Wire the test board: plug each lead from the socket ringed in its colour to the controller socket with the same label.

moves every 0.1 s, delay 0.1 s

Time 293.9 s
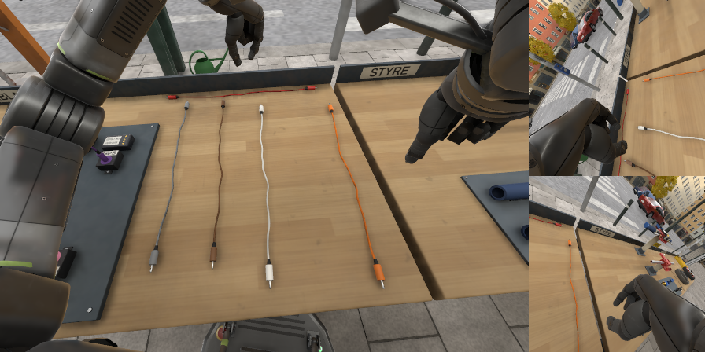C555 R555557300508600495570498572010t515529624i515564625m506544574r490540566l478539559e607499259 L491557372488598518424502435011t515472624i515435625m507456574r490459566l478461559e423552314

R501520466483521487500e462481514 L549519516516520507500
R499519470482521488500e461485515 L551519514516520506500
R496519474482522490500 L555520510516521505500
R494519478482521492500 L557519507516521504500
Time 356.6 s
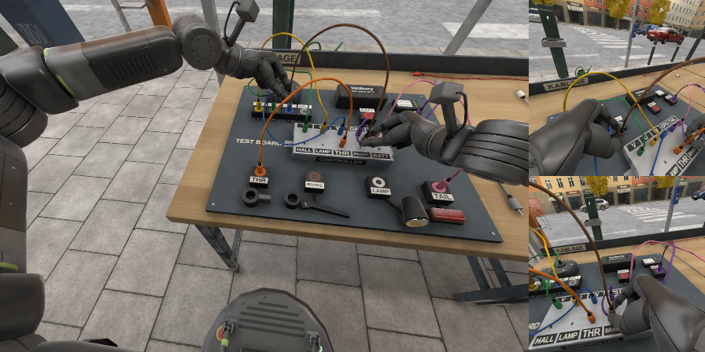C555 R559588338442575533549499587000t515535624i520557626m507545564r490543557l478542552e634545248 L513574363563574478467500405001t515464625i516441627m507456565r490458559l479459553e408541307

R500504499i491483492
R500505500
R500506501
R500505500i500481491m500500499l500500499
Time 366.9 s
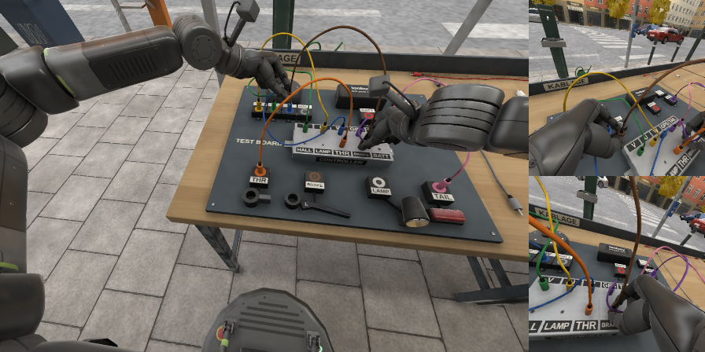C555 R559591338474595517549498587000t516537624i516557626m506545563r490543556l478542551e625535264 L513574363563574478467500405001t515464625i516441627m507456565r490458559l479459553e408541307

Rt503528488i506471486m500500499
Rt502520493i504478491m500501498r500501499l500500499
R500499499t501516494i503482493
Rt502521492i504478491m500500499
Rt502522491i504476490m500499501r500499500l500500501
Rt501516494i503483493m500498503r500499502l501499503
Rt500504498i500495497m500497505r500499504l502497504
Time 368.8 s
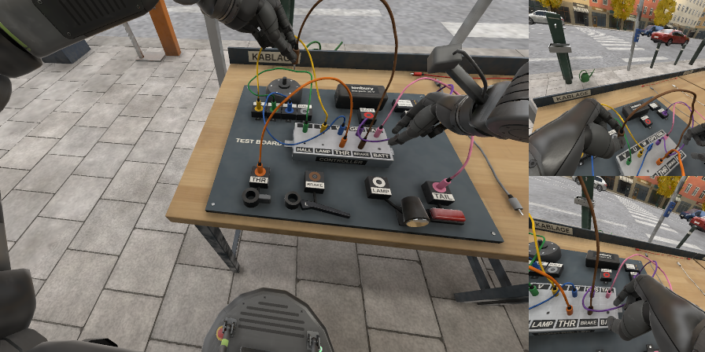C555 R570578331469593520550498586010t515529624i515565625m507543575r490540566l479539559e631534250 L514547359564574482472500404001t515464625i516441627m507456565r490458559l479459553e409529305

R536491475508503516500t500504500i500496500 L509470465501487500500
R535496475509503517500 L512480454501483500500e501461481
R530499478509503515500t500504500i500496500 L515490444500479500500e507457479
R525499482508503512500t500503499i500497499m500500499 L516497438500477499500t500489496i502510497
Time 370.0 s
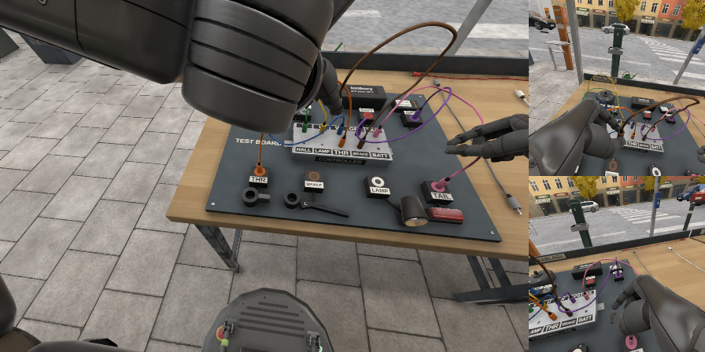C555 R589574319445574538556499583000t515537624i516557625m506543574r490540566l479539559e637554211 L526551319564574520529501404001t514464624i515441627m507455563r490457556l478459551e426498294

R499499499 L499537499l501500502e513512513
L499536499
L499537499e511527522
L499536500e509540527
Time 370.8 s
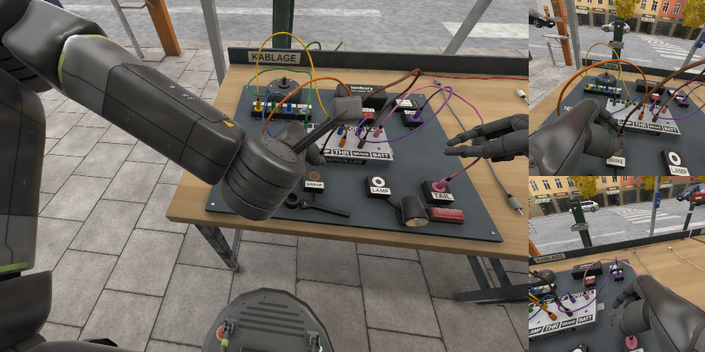C555 R589574319445574538556499583002t515535624i516559625m506543574r490540566l478539560e637554211 L526581318564574520528501404001t514464625i516441626m507456565r490458559l479459553e433521310

L499512499e501522507
L499504499
hold
hold
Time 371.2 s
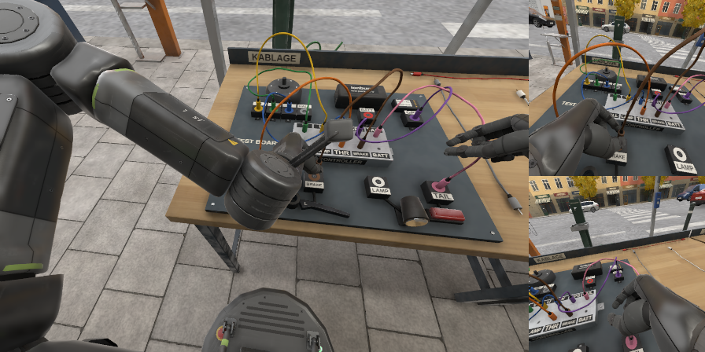C555 R589574319445574538556499583002t515535624i516559625m506543574r490540566l478539560e637554211 L526586318564574520528501404001t514464625i516441626m507456565r490458559l479459553e433531314

hold
hold
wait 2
R498499500500499500500
hold
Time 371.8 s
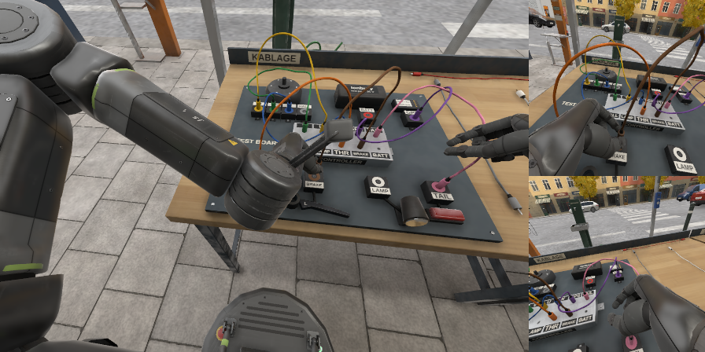C555 R589574319445574538556499583002t515535624i516559625m506543574r490540566l478539560e637554211 L526586318564574520528501404001t514464625i516441626m507456565r490458559l479459553e433531314

hold
hold
L499503500
L499507500e501513503
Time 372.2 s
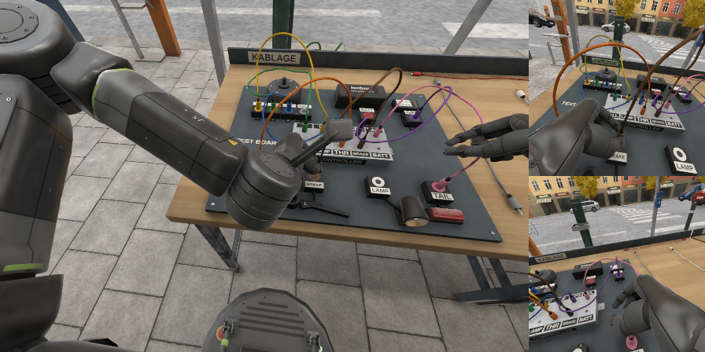C555 R588574319444574538556500583002t515535624i516559625m506543574r490540566l478539560e637554211 L526586318564574520528501404001t514464625i516441626m507456565r490458559l479459553e433530314

L499508500e500518504
L498506500e499517503
L499505500e499516503
L499506500e501515502
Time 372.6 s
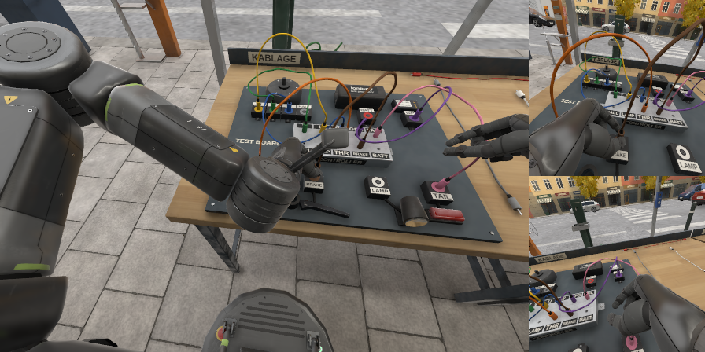C555 R588575319444574538556500583002t515535624i516559625m506543574r490540566l478539560e637554211 L526589319564574520528501404001t514464625i516441626m507456565r490458559l479459553e433536315

Le501510501
R499498499
Lt501489497
Lt501488496i502511497r500500499l500500499
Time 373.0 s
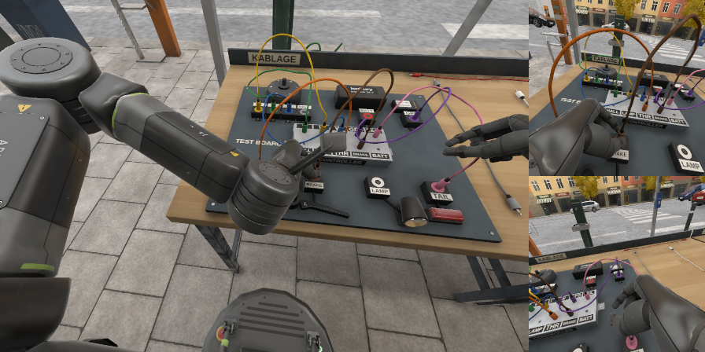C555 R589575319444574538556499583002t515535624i516559625m506543574r490540566l478539560e637554212 L526590319564574520528501404001t515464625i516441626m507456565r490458559l479459553e433540316

Lt501487496i502512497m500499499r500500498
Lt500486495i502514496m500499498r500499498l500500498
L499500499t501485495i503516495
Li503517494
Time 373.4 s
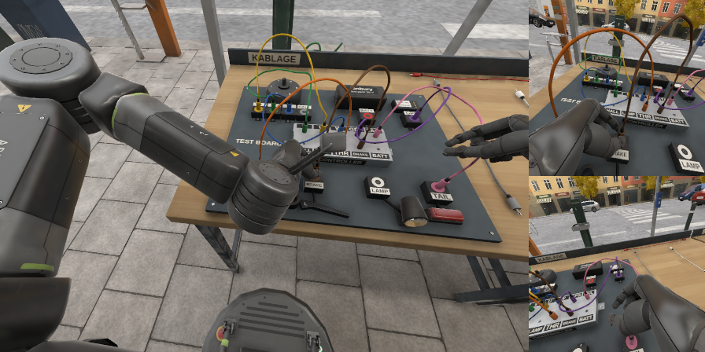C555 R588575319444574538556500583002t515535624i516559625m506543574r490540566l478539560e637554211 L526590319564574520528501404000t515463624i515441627m507455564r490457557l478459552e433541316

Lr500500499
Ll500499500
Li502516495
hold
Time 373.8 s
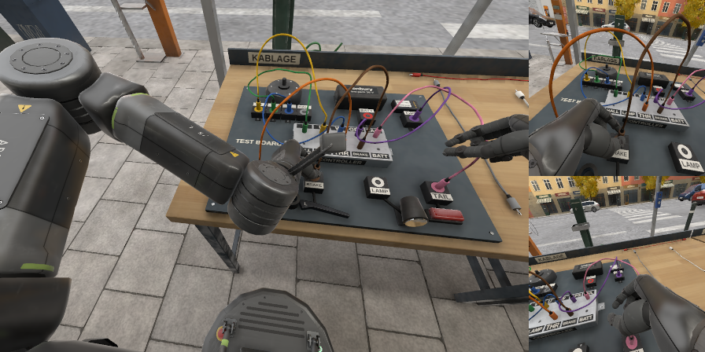C555 R589575319444574538556500583002t515535624i516559625m506543574r490540566l478539560e637554211 L526590319564574520528501404000t515463624i517441627m507455563r490457556l478458551e433541316

hold
hold
L499501499501500500500t501482493i502518493
L499503499501499500500t502478491i503522491e502510502
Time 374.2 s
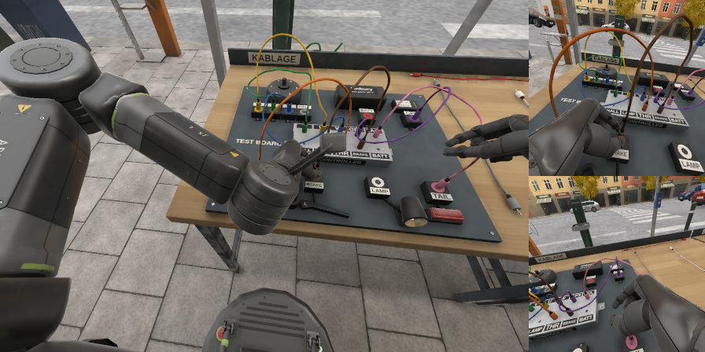C555 R589575319444574538556500583002t515535624i516559625m506543574r490540566l478539560e637554211 L526590319564574520528501404000t515463624i517441627m507455563r490457556l478458551e433541316

L499504499i503523491e501515502
L499505499e500516502
L499505501e500514501
L499506501e500514501
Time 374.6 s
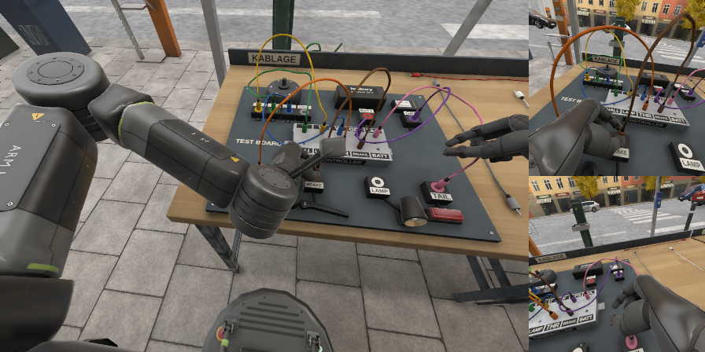C555 R589575319444574538556499583002t515535624i516559625m506543574r490540566l478539560e637554212 L526592319564574521529502404000t514462624i519441627m507455563r490457556l478458551e433545317

L499504500e500509501
Le500505501
L499503500t503480492i501524490
hold
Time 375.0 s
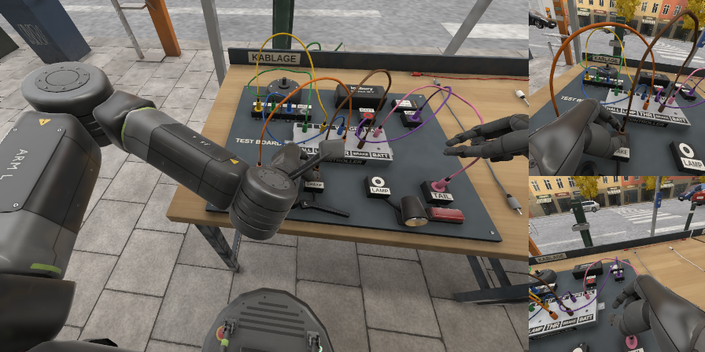C555 R589574319444574538556499583002t515535624i516559625m506543574r490540566l478539560e637554212 L526592319564574521529502404000t515462624i519441627m507455563r490457556l478458551e432548317

hold
hold
hold
Lt503479492
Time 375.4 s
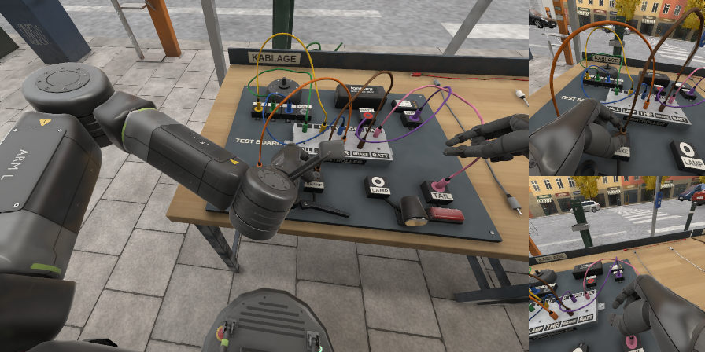C555 R589574319444574538556499583002t515535624i516559625m506543574r490540566l478539560e637554212 L526592318564574521529502404000t516462624i523442627m507455563r490457556l478458551e432548317

hold
hold
Lt504479492i497524490
hold
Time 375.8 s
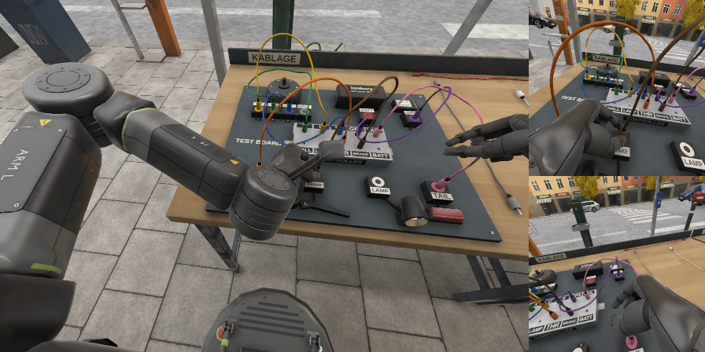C555 R589574319444574538556499583002t515535624i516559625m506543574r490540566l478539560e637554212 L526592318564574521529502404000t516462624i523442627m507455563r490457556l478458551e432548317

Lt503485495i497519493
Lt501496499i501506499
Lt500501500i503500500
Lt499501500i503499500
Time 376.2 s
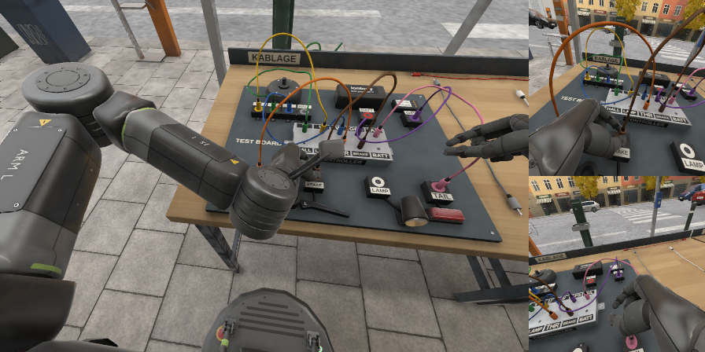C555 R589574319444574538556499583002t515535624i516559625m506543574r490540566l478539560e637554211 L526592319564574521529502404000t518463624i519440628m507455563r490457556l478458551e432548317

Lt498502499i501499499
Lt499502499i501498499
Lt499506500i499495499m500501504r500501502l500501501
Li497496499m500502507r500501504l501502505
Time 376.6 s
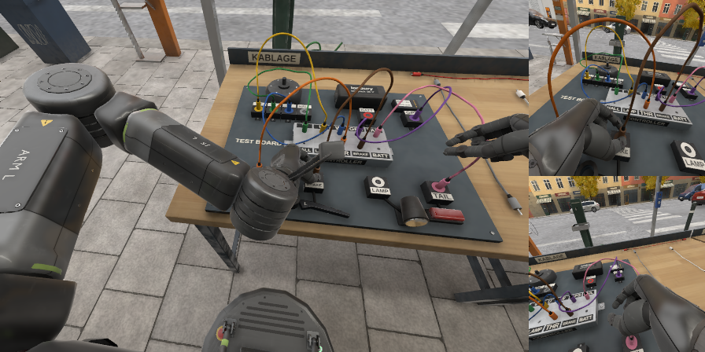C555 R588574319444574538556500583002t515535624i516559625m506543574r490540566l478539560e637554211 L526593318564574521529502404004t516466624i522438627m507455563r490457556l478458551e432548316

Lt499503500i495499499m500502508l500501503
Lm499500506r500502506l501502505
L499498500499500502500t500501500i497500499m499500504r500501505l501501504
L501496501497500510500r500501505
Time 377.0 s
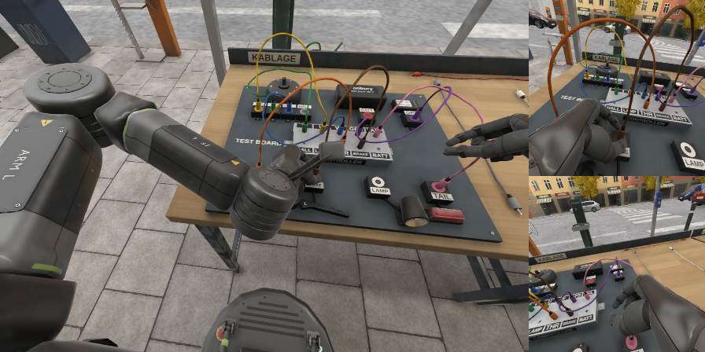C555 R588574319444574538556499583002t515535624i516559625m506543574r490540566l478539560e637554211 L526593318564574521529502404008t515469624i517436626m506457572r490459562l478460556e432548317

L503494501495501518500m500500502r500500502
L504493500493501522500t500501500r500500502l500500502
L504493500493500523500
L503493501493500522500e529477497
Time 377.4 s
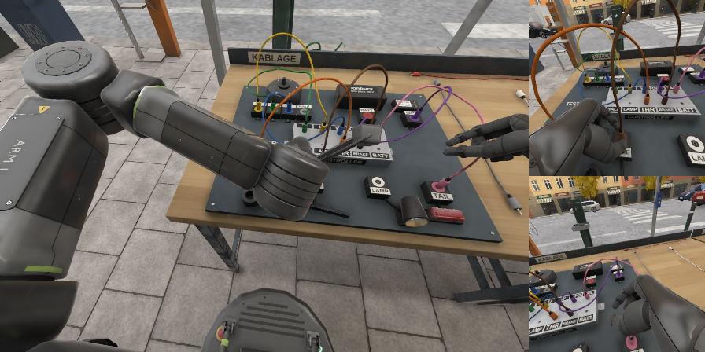C555 R588574319444574538556500583002t515535624i516559625m506543574r490540566l478539560e637554211 L526592319543589514528501404010t515471624i516435625m506457574r490460566l479461559e439542317

L503494501493500520500e528480496
L502496500496500513500
L500498499
hold
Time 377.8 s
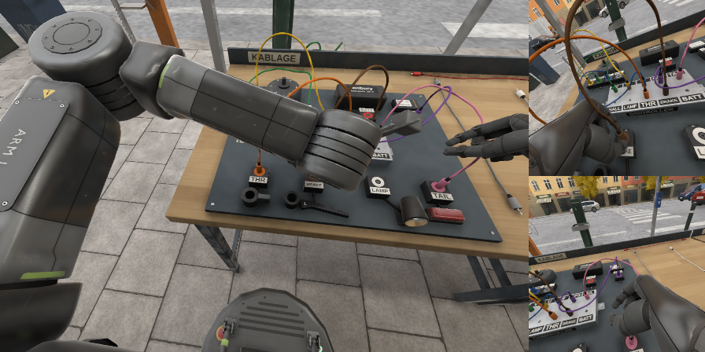C555 R588574319444574538556500583002t515535624i516559625m506543574r490540566l478539560e637554211 L527590319521597507528501404010t515471624i516435625m506457574r490459566l478461560e449534316

hold
hold
L500499499499500500500
L501499499t500498500i500501500
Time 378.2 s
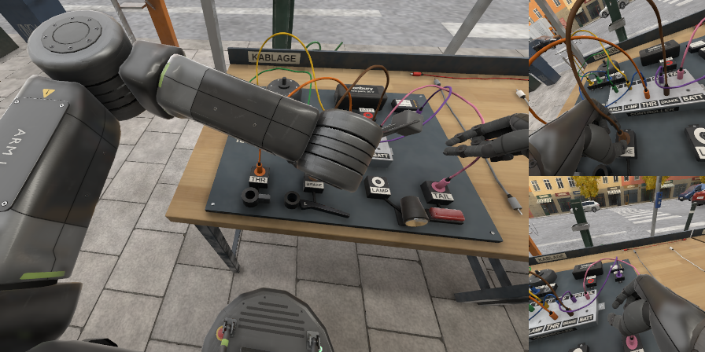C555 R588574319444574538556499583002t515535624i516559625m506543574r490540566l478539560e637554211 L527590319522597507528501404010t515471624i516435625m506457574r490459566l478461560e449534316

Lt500496500i500504500
Lt500496500
Lt500496500i500504500
Lt500497500i500504500
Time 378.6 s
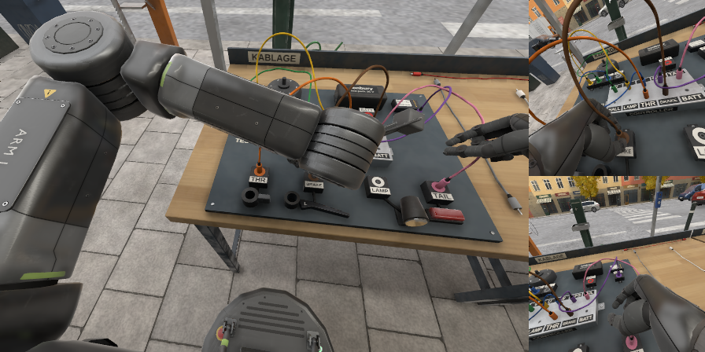C555 R588574319444574538556500583002t515535624i516559625m506543574r490540566l478539560e637554211 L527590319521597506528500404005t515467624i516438625m506457574r490459566l478461560e449534316

L499500500500500499500t500497500i500504500
L498500499501500498500t500497500i499500500
L498500498502500497500t500494498i501506498
L497501498502500496500t502480492i504521491m500500497r500500497l501500498
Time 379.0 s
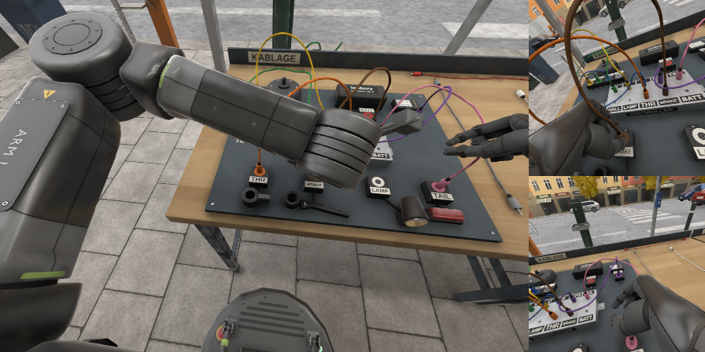C555 R588574319444574538556500583002t515535624i516559625m506543574r490540566l478539560e637554211 L527590319523597507528500404002t515465624i515440626m506457574r490459566l478461560e449535316

L497502498t504469485i507533483l501500497
L498503498501500499500t504466482i507535480m500500497r500500497
L499505498m500500497r500500497l501500497
L499508497m500500497r500500497
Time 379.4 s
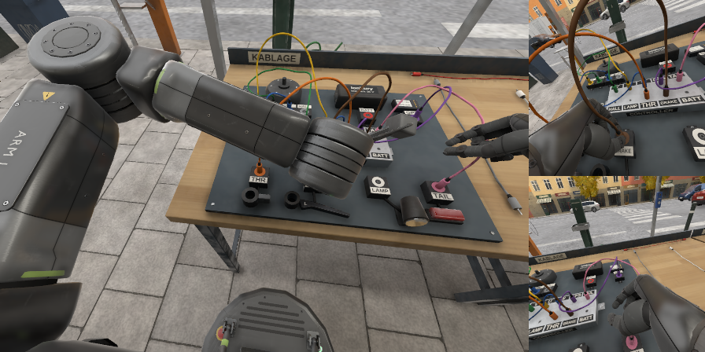C555 R588574319444574538556499583002t515535624i516559625m506543574r490540566l478539560e637554211 L527591319526596509528502404000t516463623i516442625m506456571r490460563l479461557e448535316

L498511497m500500497r500500497l500500498
L498512498m500500497r500500497l500500498
L499511498
Lm500500497r500499497l500499498
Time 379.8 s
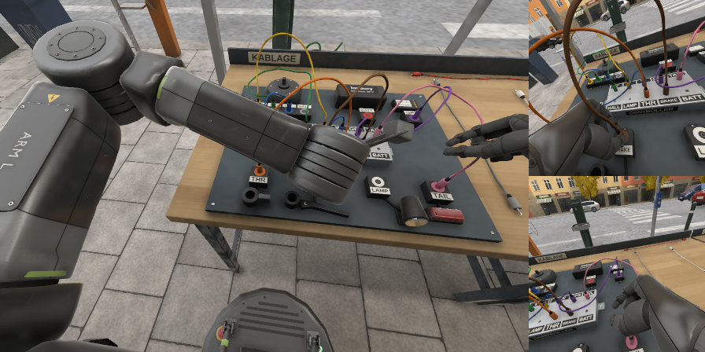C555 R588574319444574538556500583002t515535624i516559625m506543574r490540566l478539560e637554212 L527592319527596510528502404000t516462623i516441625m506456568r490460560l479461554e448537316

hold
Li507535480m500500497l500499498
hold
Lm500499498r499499499l500499499
L499506498
L499503499499500500500
L499501499r500499499
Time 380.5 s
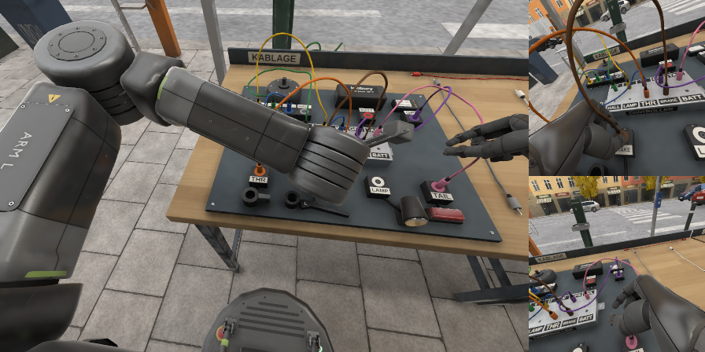C555 R588574319444574538556499583002t515535624i516559625m506543574r490540566l478539560e637554212 L527592319527596510528502404000t516462623i516441625m506455563r490458557l478459551e448537316

L499500499500500500500
L499499499
L499499499
hold
L499499499
hold
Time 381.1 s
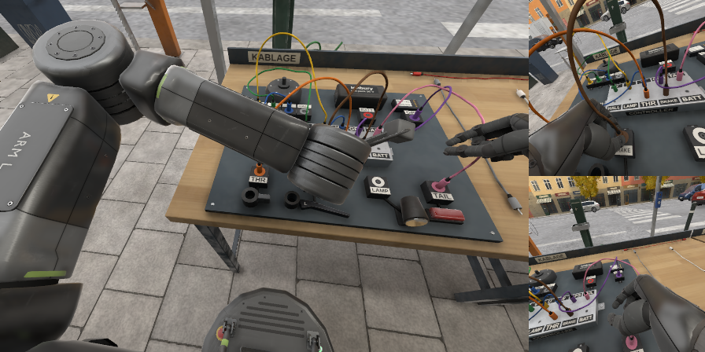C555 R588574319444574538556500583002t515535624i516559625m506543574r490540566l478539560e637554211 L527592318527596510528502404000t515463623i516441625m506455563r490457556l478459551e448536316

hold
Lt502482493i503519492
Lt501500500i500501500
Lt500501500i500499500
Lt500501500i500499500
Lt500501500i500499500
Lt500502500i500499500
Li500499499
hold
R498492499t500495500i499505500 L496495499t500502500i500498500
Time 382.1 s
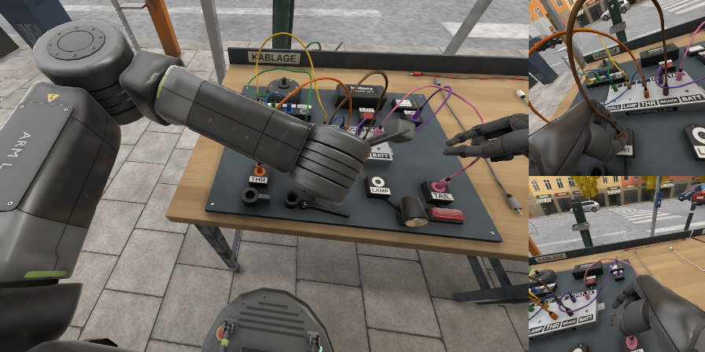C555 R588574319444574538556500583002t515535624i516559625m506543574r490540566l478539560e637554211 L527592318527596510528502404004t515466624i516438625m506455563r490457556l478459551e448536316

R496479500499499499500t500494500i499506500 L492488497
R491465501498497497500 L486479496t500503500m500502503r500500503l500501502e488486497
R483454503497494495500 L481471494t500503500m500502504r500501504l501502505e482482496
R476448505495491492500i500501500 L478464494t500503501m500501507r500502507e478478494
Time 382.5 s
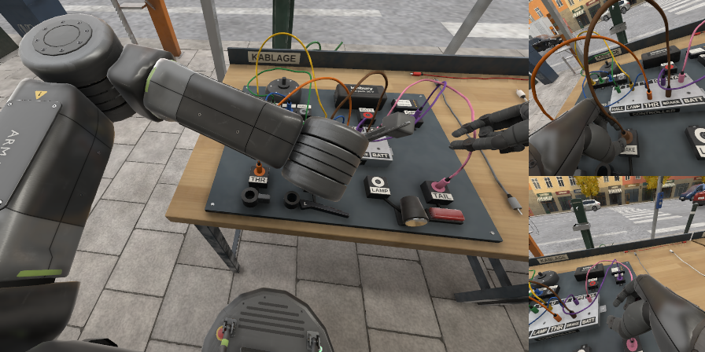C555 R587567319445575536554500584009t515529624i515564625m506543575r490540566l478539560e637552215 L524588318527596510528502404007t515468624i516436625m506456564r490457557l478459552e445534316

R470447506494488490500 L479458494i499499500e479468490
R469451506495488490500 L484452496r500499503l500500502e482462485
R472458505496489491500e489462535 L490448496m500500502r500500502l500500502e485464484
R480471503497492493500 L494446497m500500502r500500502e488464482
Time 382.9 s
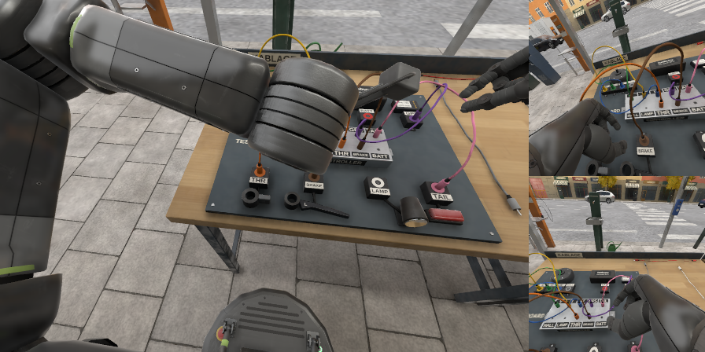C555 R577547322451584522541500591010t515529624i515564625m506543575r490540566l478539560e637538231 L517572316527596510528502404010t515471624i515435625m507457570r490459563l479461557e436522311

R490485501 L496445499500501500500m500500502r500501502l500500502e489462478
L492450502500502499500m500500502e482472481
L483457506500504499500m500500502
R499499500500500500500 L470469513499507498500r500500501
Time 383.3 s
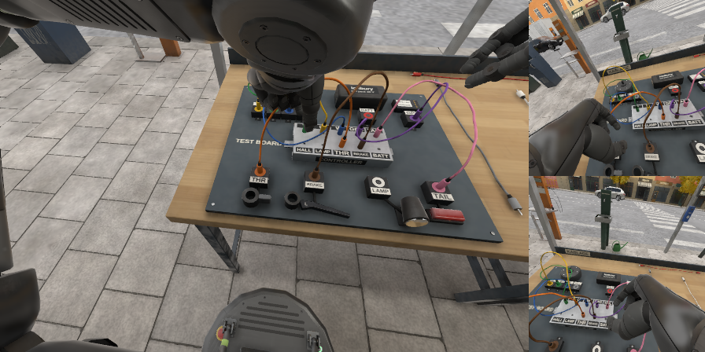C555 R572540322455588517535500594010t515529624i515564625m506543575r490540566l478539560e634530237 L514550316527596510527502404010t515471625i515435625m507457572r490459565l478461559e431508303

L459480518499510498500m500499501
L455489520499511498500
R498499499 L459495518500510498500
L471497512500508498500
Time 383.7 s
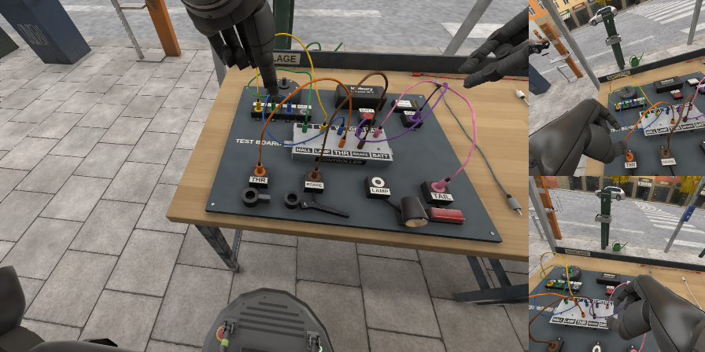C555 R572540322455588516535500594010t515529624i515564625m506543575r490540566l478539560e634530237 L500541322530595505515500401010t515471625i515435625m507457574r490459566l478461559e412513300

L485499505
hold
L500499499
hold
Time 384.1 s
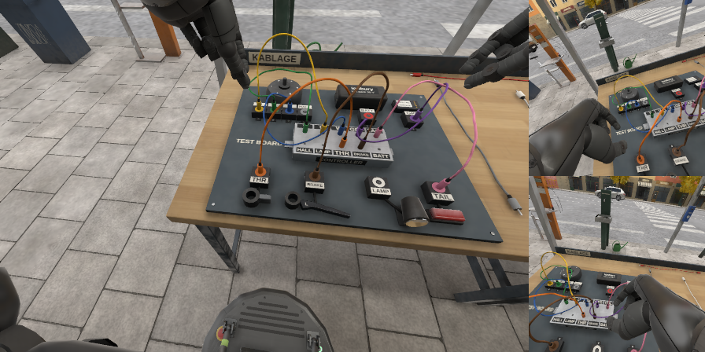C555 R572540322455588517535500594010t515529624i515564625m506543575r490540566l478539560e634530237 L493540325532595502507500400011t515471625i515435625m507456574r490459566l478461559e403519297

hold
B501496500
B503490500
B505482500
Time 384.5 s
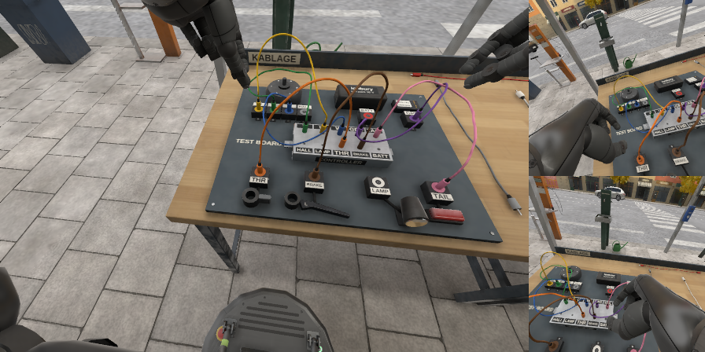C555 R572540322455588517535500594010t515529624i515564625m506543575r490540566l478539560e635530237 L493540325532595502508500400011t515471625i515435625m507456574r490459566l478461559e404519297

B508475500
B510468500
B511462500
B512457500
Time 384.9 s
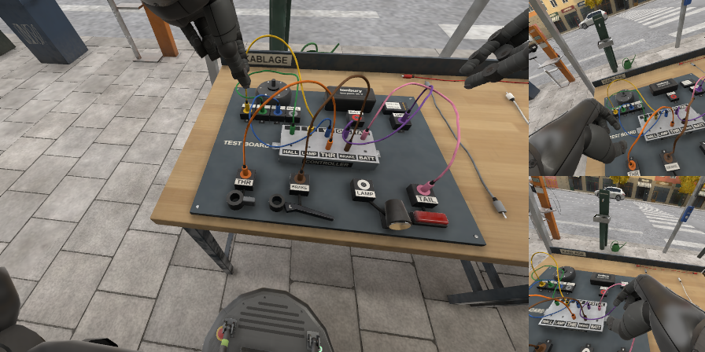C555 R572540322455588517535500594010t515529624i515564625m506543575r490540566l478539560e635531237 L493540325533595502508500400011t515471625i515435625m507456574r490459566l478461559e404519298

B514452500
L500499499 B516446500
B518442500
B519439500
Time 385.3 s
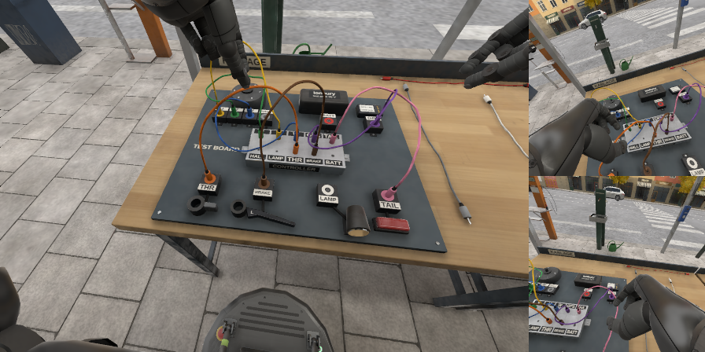C555 R572540322455588517535500594010t515529624i515564625m506543575r490540566l478539560e635530237 L493540325533595502508500400011t515471625i515435625m507456574r490459566l478461559e404519298

B519437501
B519436501
B520434500
B519434500
